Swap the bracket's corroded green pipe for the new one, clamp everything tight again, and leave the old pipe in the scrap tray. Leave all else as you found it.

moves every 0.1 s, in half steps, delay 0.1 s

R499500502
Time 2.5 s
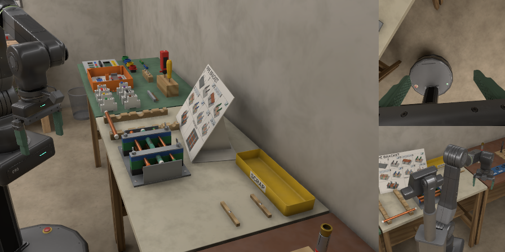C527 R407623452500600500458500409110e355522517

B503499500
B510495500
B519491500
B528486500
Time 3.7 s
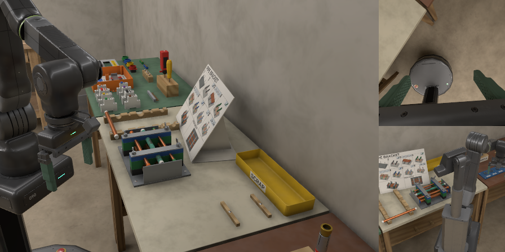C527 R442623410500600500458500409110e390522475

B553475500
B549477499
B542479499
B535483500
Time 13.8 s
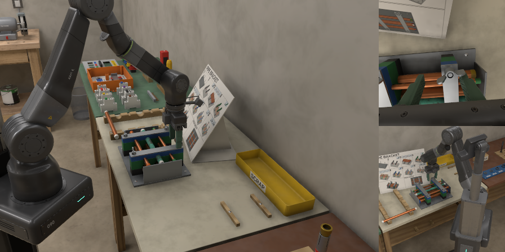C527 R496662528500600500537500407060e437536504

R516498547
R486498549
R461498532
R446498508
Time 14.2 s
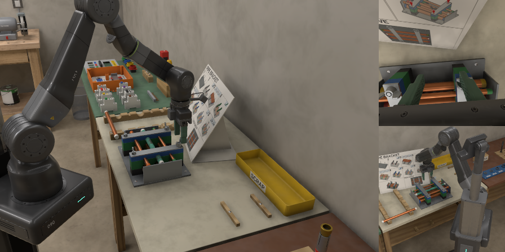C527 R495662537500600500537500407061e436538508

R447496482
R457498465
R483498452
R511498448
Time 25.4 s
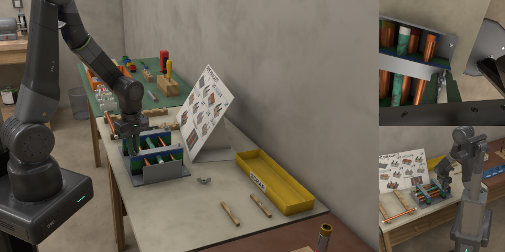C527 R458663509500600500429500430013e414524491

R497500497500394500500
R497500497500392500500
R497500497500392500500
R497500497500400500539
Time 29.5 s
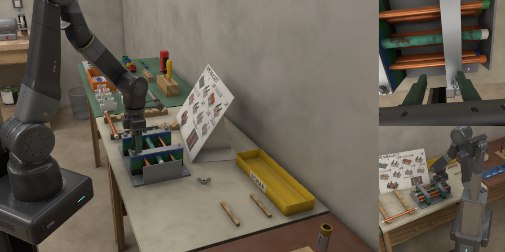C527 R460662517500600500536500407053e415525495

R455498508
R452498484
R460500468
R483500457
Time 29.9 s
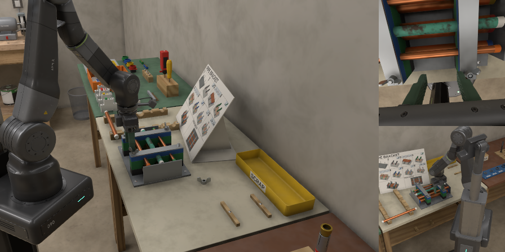C527 R451662518500600500537500407051e409523493

R509498456
R531498470
R544500490
R546500510
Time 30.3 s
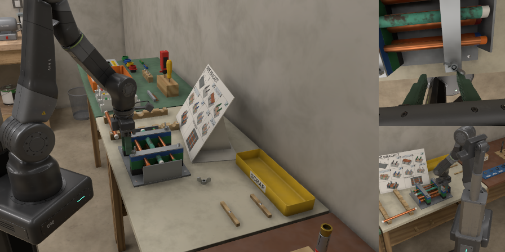C527 R454661511500600501536501407051e412523491

R540498527
R515498540
R489500543
R467498529
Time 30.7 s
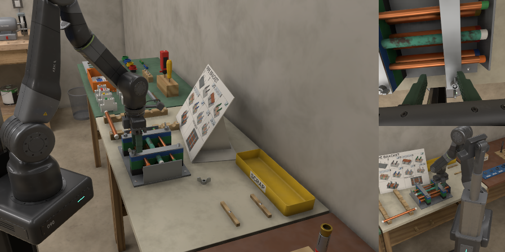C527 R460661516500600500536500407053e415525494

R453498507
R453498483
R461500466
R484500457
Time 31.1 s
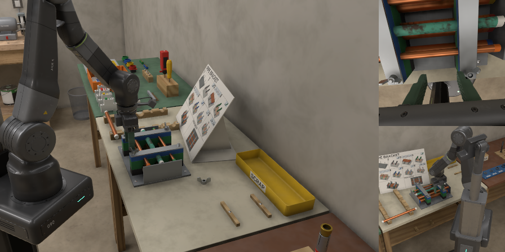C527 R452661519500600500537500407052e410523494

R511500457
R531498470
R544498490
R547500513
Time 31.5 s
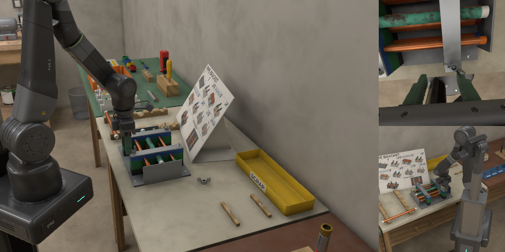C527 R454661511500600501536501407051e412523491

R539500520
R510500492
R485500462
R483500466
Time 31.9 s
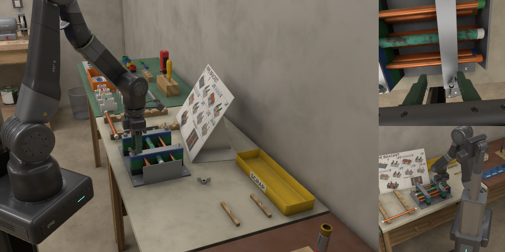C527 R459661511500600500537500407052e414524491

hold
hold
R500500500500500500460
R499498497500500500460
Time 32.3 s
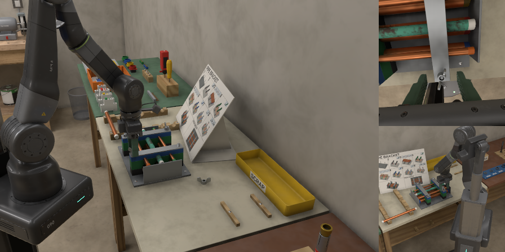C527 R458661509500600500537500407052e413523490

R499498497500500500460
hold
R498500499500500500463
hold
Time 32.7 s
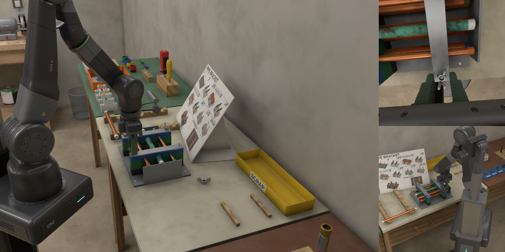C527 R458661509500600500537500407013e413523490

hold
R499496497
R501492498
hold
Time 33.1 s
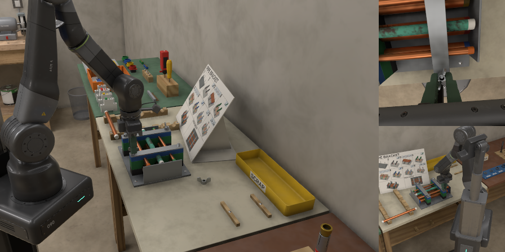C527 R457661509500600500537500407012e413523490

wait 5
R501500498
hold
hold
R503488495
R509476486
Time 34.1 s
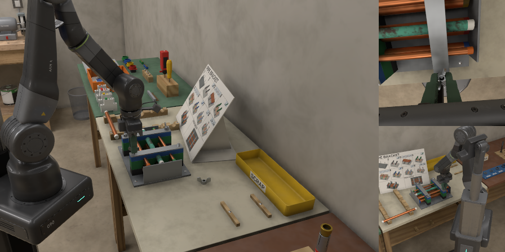C527 R458660508500600500537500407012e412523489

R524476467
R537486449
R550494435
R559500426
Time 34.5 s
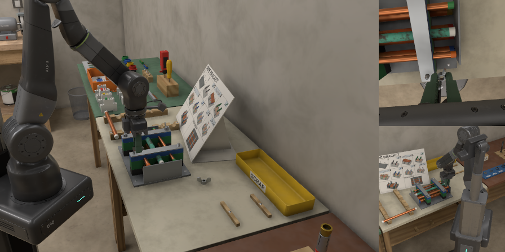C527 R464656500500600501537501407012e412522485

R556512427
R549528437
R536548451
R526566463
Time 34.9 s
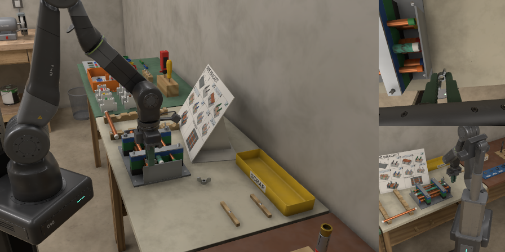C527 R476662484500600501536501407012e426526482

R514580480
R506584492
R502570496
R498550499
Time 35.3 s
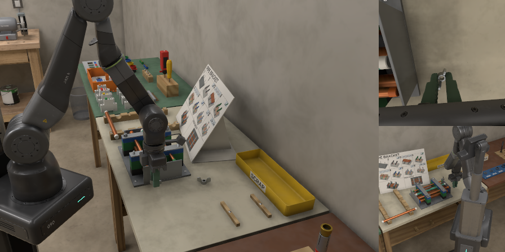C527 R479680482500600500537500407012e444535487

R496530498
R496518498
R498510499
R498504499500500500524
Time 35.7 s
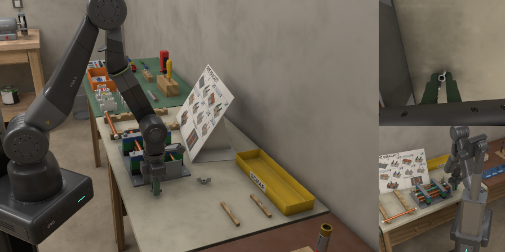C527 R479685482500600500537500407012e448538488

hold
hold
hold
hold
hold
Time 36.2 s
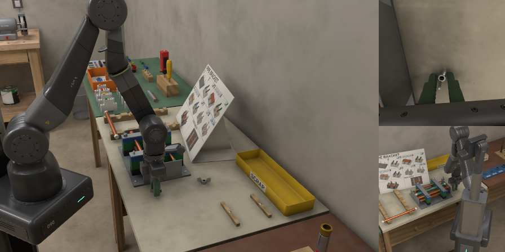C527 R479685482500600500537500407036e449539489

hold
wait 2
R498486499
R498470499
R498448499
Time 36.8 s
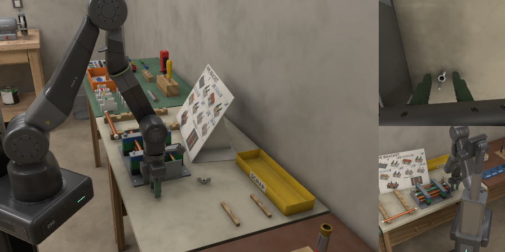C527 R479684482500600500537500407036e448538488

R498428499
R494414504500512500500
R490410511500526500500
R485420524500538500500
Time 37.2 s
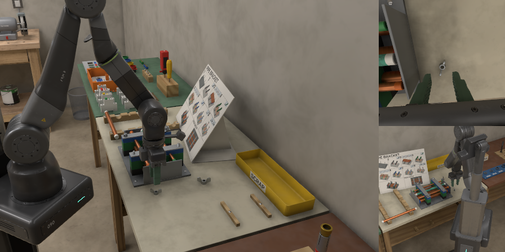C527 R478667483500600500530500405036e429527482

R475436539500546500500
R465456556500550500500
R456474572500552500500
R451488581502552501500
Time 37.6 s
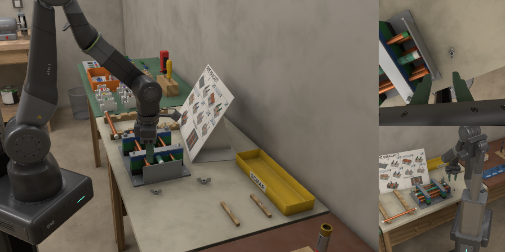C527 R473655491501600500500500400036e417523482

R450496585502552501500
R451500587502552501500
R449502586502552501500
R449502586502552501500
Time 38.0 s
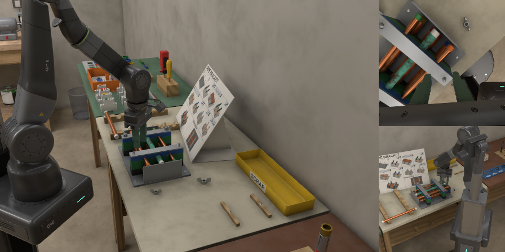C527 R463653510501600500461500408036e410522486

R449502586502550501500
R449504586502542501500
R452508584502530501500
R462518568502516501500
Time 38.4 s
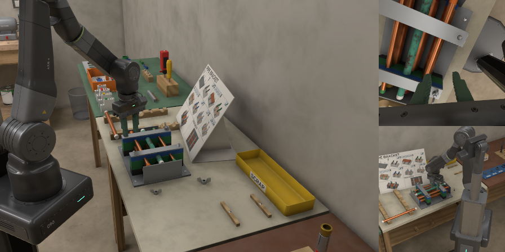C527 R450654532501600499428500430036e406523495

R472526551
R484532526
R494534508
R498526499
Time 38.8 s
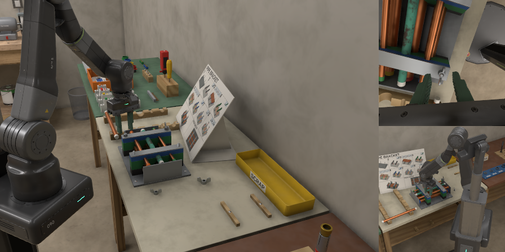C527 R445660541501600499425500433036e407526504

R498514499500500500464
R501506498
R501502498
hold
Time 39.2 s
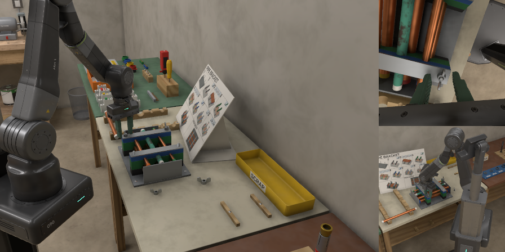C527 R445663541501600499425500433036e408527506

hold
hold
hold
hold
R499498497500456500500
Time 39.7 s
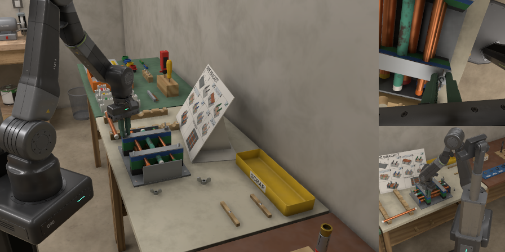C527 R445663541501600500425500433013e408527506

R499498497500410500500
R499498497500394500500
R499498497499394502500
R501500498499394502500
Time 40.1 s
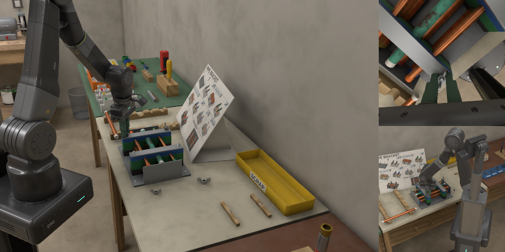C527 R445663541501600500480500402013e408527505

R501500498500402500539
R501500498500440500500
R500500500500480500500
hold
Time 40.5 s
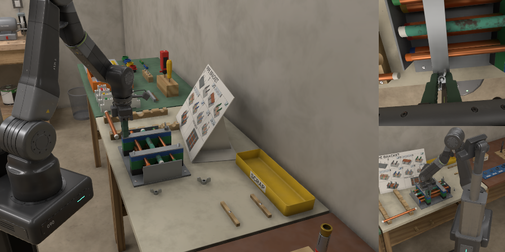C527 R445663541500600500537500407014e408527506

hold
hold
R499498497
R495496506
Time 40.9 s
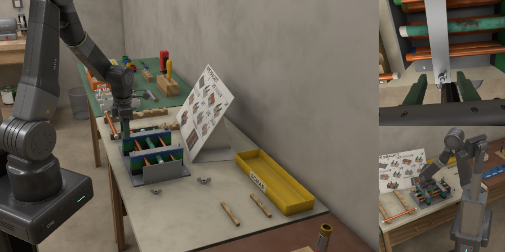C527 R445663541500600500537500407052e408527506

R494496517
R512498527
R525500531
R514500537
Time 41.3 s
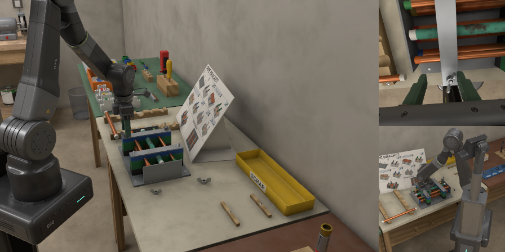C527 R447662547500600499537499407052e409528509

R490498541
R468496527
R454498505
R453498483
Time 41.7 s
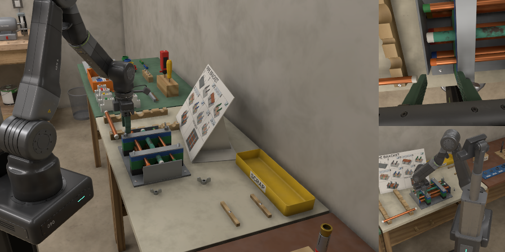C527 R442662553500600500537499407052e406529511

R462498469
R484498457
R510498454
R532500469
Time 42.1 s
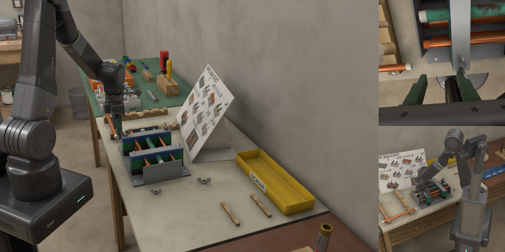C527 R437662547501600500537500407051e404527507

R545500488
R547500513
R539500529
R515498538
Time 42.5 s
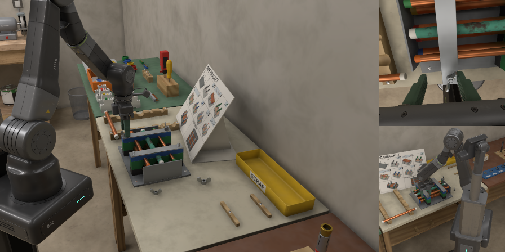C527 R447662547500600500536500407052e409528509

R490498541
R468498527
R454498505
R452498484
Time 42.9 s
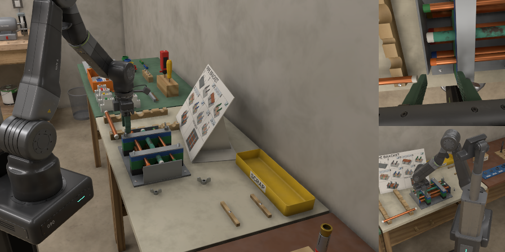C527 R442662553500600500537499407052e406528511

R462498469
R484498457
R510498454
R532500469
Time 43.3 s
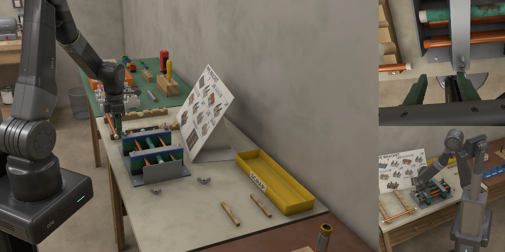C527 R438662545500600500537500407051e404526506

R547500489
R548500511
R539498529
R515498540
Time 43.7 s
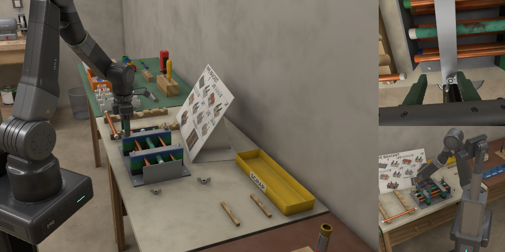C527 R447662547500600500536500407052e409528508

R490498541
R468498527
R455498508
R455498483
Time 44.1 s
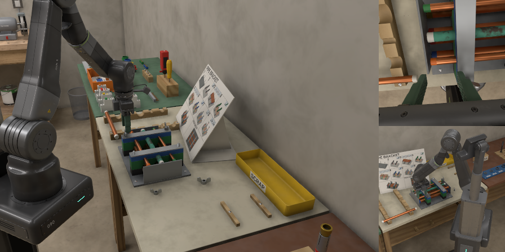C527 R442661553500600500537500407052e406528510

R462500467
R484500457
R510498454
R532498469
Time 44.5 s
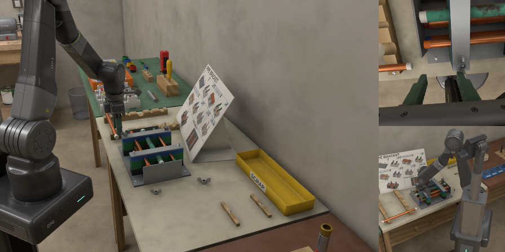C527 R438661545500600500537500407051e404526506

R545498488
R548500511
R539500529
R515498540
